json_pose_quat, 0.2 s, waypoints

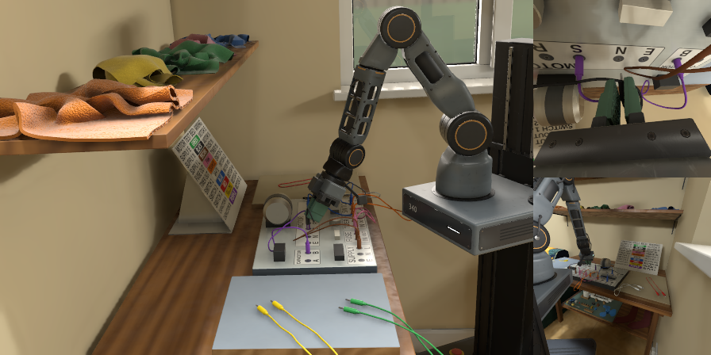R 432 -136 97, 54 -4 -84, 8 100 0, 10. Base. Camera 1025 1191 676, -32 -90 -31, -93 35 -6
{"arm": {"position": [0.432, -0.136, 0.097], "rotation": [0.280, 0.040, 0.959, -0.011], "gripper": 0.010}, "base": [0.000, 0.000, 0.000]}

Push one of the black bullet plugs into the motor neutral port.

{"arm": {"position": [0.431, -0.136, 0.088], "rotation": [0.281, 0.040, 0.959, -0.011], "gripper": 0.000}}
